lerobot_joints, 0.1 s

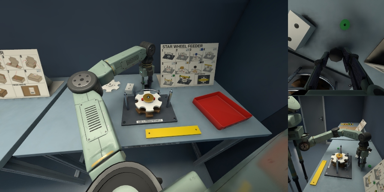R joints -12 105 86 81 76 97 -78, 725 -288 42, -1 0 -100, 14 -99 0, 42. Torso joints 607. Base. Head -25 43. Camera 231 -35 462, 66 -31 -69, -43 -90 0
{"j1.pos": -11.7, "j2.pos": 104.6, "j3.pos": 85.8, "j4.pos": 80.5, "j5.pos": 75.8, "j6.pos": 96.6, "j7.pos": -78.3, "grip.pos": 35, "t1.pos": 607.3, "forward.pos": 0.0, "left.pos": 0.0, "turn_left.pos": 0.0, "pan.pos": -25.2, "tilt.pos": 43.4}

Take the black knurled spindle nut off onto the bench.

{"j1.pos": -12.3, "j2.pos": 103.9, "j3.pos": 86.3, "j4.pos": 81.9, "j5.pos": 76.7, "j6.pos": 95.3, "j7.pos": -78.7, "grip.pos": 28, "t1.pos": 607.4, "forward.pos": 0.0, "left.pos": 0.0, "turn_left.pos": 0.0, "pan.pos": -25.2, "tilt.pos": 43.4}
